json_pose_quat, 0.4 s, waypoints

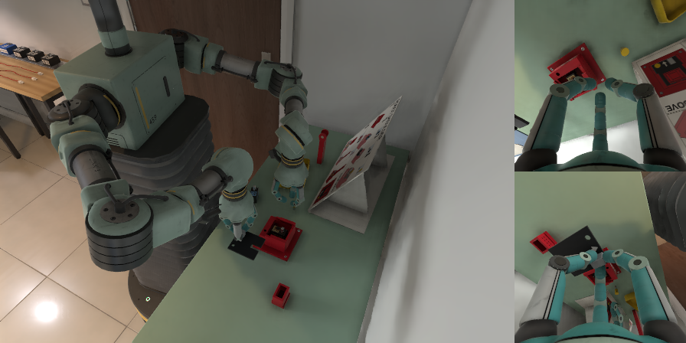R 403 -183 146, 0 0 -100, -37 93 0, 12, tips 0 -14 146, 11 6 146, -13 8 146. L 497 -12 124, 0 0 -100, 14 99 0, 17, tips 0 17 147, 14 -8 146, -14 -8 147. Base. Camera 639 -656 860, -26 68 -69, 94 33 -3
{"right": {"position": [0.403, -0.183, 0.146], "rotation": [0.002, -0.189, 0.982, 0.001], "gripper": 0.012, "thumb": [0.000, -0.014, 0.146], "index": [0.011, 0.006, 0.146], "middle": [-0.013, 0.008, 0.146]}, "left": {"position": [0.497, -0.012, 0.124], "rotation": [0.002, -0.069, -0.998, -0.001], "gripper": 0.017, "thumb": [0.000, 0.017, 0.147], "index": [0.014, -0.008, 0.146], "middle": [-0.014, -0.008, 0.147]}, "base": [0.000, 0.000, 0.000]}

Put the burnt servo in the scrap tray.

{"right": {"position": [0.409, -0.261, 0.162], "rotation": [0.000, -0.189, 0.982, -0.001], "gripper": 0.000, "thumb": [0.000, -0.006, 0.143], "index": [0.002, 0.001, 0.141], "middle": [-0.003, 0.000, 0.140]}, "left": {"position": [0.498, -0.075, 0.098], "rotation": [0.003, -0.072, -0.997, -0.002], "middle": [-0.015, -0.008, 0.147]}}
